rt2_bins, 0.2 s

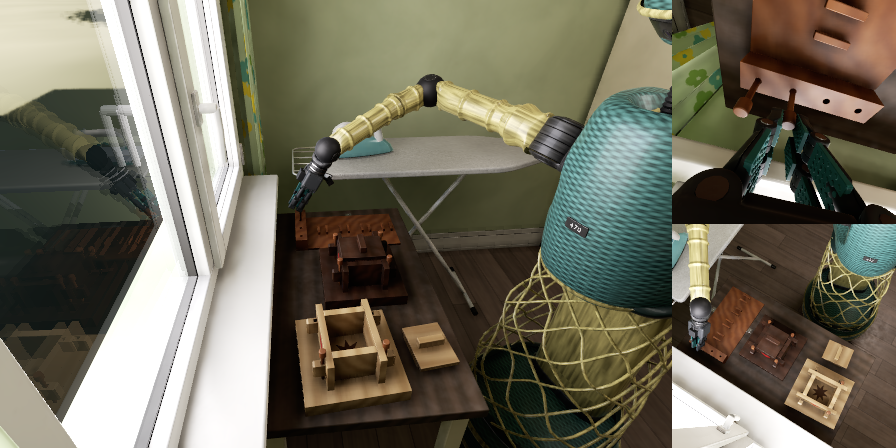R 739 -638 856, 47 -12 -87, 25 97 0, 15. Camera 1026 526 1557, -29 -78 -55, -94 35 1

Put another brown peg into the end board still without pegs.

0 128 127 128 129 129 128 255
